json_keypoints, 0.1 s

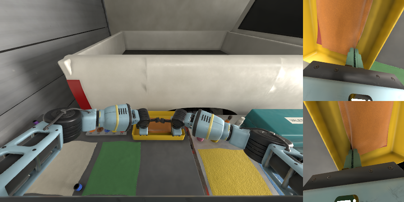R 516 -146 32, 24 0 -97, 97 1 24, 2. L 520 46 34, 25 1 -97, -97 0 -25, 2. Base. Head 0 40. Camera 121 0 635, 77 0 -64, 0 -100 0
{"right": {"points": [487.3, -146.5, 148.5, 505.1, -146.3, 29.3, 526.8, -146.1, 34.6]}, "left": {"points": [490.8, 45.3, 150.1, 509.5, 45.9, 31.1, 531.0, 45.9, 36.5]}, "base": [0.0, 0.0, 0.000], "head": [-0.001, 0.697]}

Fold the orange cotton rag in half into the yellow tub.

{"right": {"points": [487.4, -146.5, 148.7, 496.6, -146.4, 27.3, 535.7, -145.9, 37.0]}, "left": {"points": [490.8, 45.2, 150.3, 500.9, 45.8, 29.0, 539.8, 45.8, 38.9]}, "base": [0.0, -0.1, 0.000], "head": [-0.003, 0.697]}
